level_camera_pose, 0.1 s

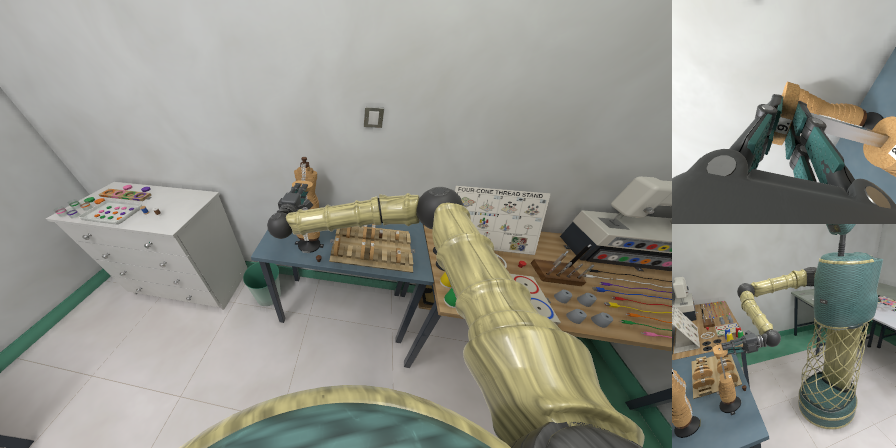R -142 481 790, 17 0 98, 0 100 0, 15. Base. Head -10 40. Camera 824, 0 64 77, 100 0 0
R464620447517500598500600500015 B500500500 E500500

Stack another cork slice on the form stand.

R464626447517500599500600500000
